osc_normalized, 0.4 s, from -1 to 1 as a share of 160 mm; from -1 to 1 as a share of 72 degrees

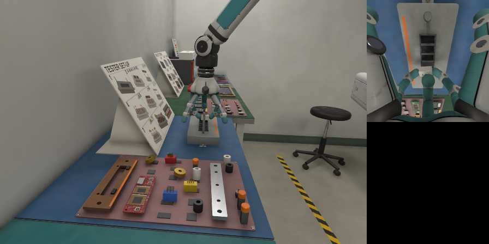R 614 -81 61, 0 0 -100, 82 -58 0, 89, tips 0 -119 127, 110 -36 130, 10 15 145, 13 -17 93, -27 -8 146. Camera 358 720 322, 37 -87 -32, -92 -40 2

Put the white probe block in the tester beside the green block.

[0.003, -0.002, -0.013, -0.003, 0.002, -0.010, -0.11, 0.000, 0.000, 0.000, 0.000, 0.000, 0.000, 0.000, 0.000, 0.000, 0.000, 0.000, 0.000, 0.000, 0.000, 0.000]
